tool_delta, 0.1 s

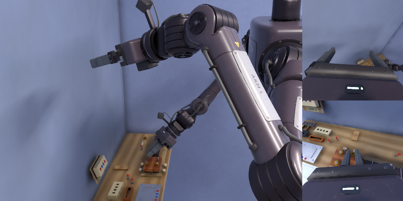R -30 676 1347, -75 64 -17, -22 0 98, 14. L -91 163 831, -71 29 64, 66 -5 75, 110. Base. Camera 1592, -1 31 95, 100 3 0

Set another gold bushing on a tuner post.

R498500502500500500486 L500500500500500500500 B500500500
